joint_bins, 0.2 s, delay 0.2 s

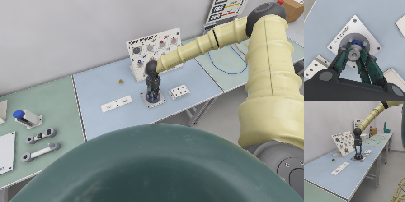R joints 95 36 52 111 80 56 -55, 634 -133 73, 0 -1 -100, 75 66 -1, 29. Torso joints 839. Base. Head -12 60. Camera 116 -15 851, 50 -10 -86, -21 -98 0

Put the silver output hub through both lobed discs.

128 128 128 128 128 128 128 98 128 128 128 128 128 128
